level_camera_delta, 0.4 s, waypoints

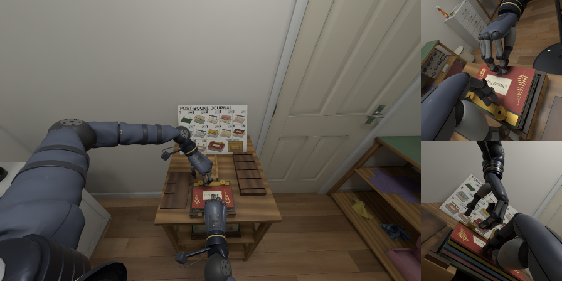R -3 554 283, -2 69 72, -2 -72 69, 0, tips 12 49 121, 21 49 125, 3 53 127, -13 46 121, -28 49 109. L -43 531 377, 1 100 0, -79 1 61, 43, tips 17 -12 125, 24 -70 125, 6 -70 125, -10 -40 66, -21 -39 59. Base. Camera 631, 0 63 78, 100 0 0

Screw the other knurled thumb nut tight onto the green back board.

R500503500500500499500t503499500i500495498m501494498r500501501l500501500 L499499501499471499488t498488499i500500500m500500500r500500500l500500499 B500500500
